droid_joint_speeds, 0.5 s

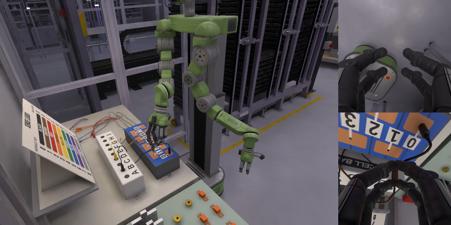R joints -55 37 19 59 25 -114 -23, 491 299 989, 38 16 -91, -38 92 0, 0, tips 18 -4 147, 18 6 148, -18 8 148, -18 -9 148. L joints 105 -29 52 51 154 88 -103, 4 490 669, 0 1 -100, 89 46 0, 24, tips 18 20 146, 18 -20 147, -18 -20 147, -18 20 147. Torso joints 741. Base. Camera 837 1002 1586, -46 -74 -49, -83 56 -6

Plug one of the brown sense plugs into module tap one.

[0.00, -0.05, -0.02, 0.02, -0.05, 0.08, -0.03, 1.00, 0.000, 0.000, 0.000, 0.000, 0.000, 0.000, 0.000, 0.000, 0.000, 0.000, 0.000, 0.000, 0.00, 0.00, 0.00, 0.00, 0.00, 0.00, 0.00, 0.81, 0.000, 0.000, 0.000, 0.000, 0.000, 0.000, 0.000, 0.000, 0.000, 0.000, 0.000, 0.000, 0.000, 0.000, 0.000, 0.000]
